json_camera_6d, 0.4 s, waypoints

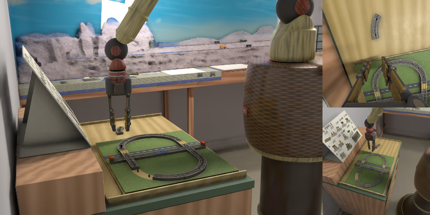R -151 65 1327, 2 97 25, 98 -7 18, 35. Base. Camera 468, -3 -97 -25
{"arm": {"position": [-0.151, 0.065, 1.327], "rotation": [-0.192, -0.239, 0.952, 0.981, -0.070, 0.180], "gripper": 0.035}, "base": [0.000, 0.000, 0.000]}

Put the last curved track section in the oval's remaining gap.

{"arm": {"position": [-0.168, 0.050, 1.421], "rotation": [-0.088, -0.250, 0.964, 0.996, -0.046, 0.079], "gripper": 0.035}, "base": [0.000, 0.000, 0.000]}
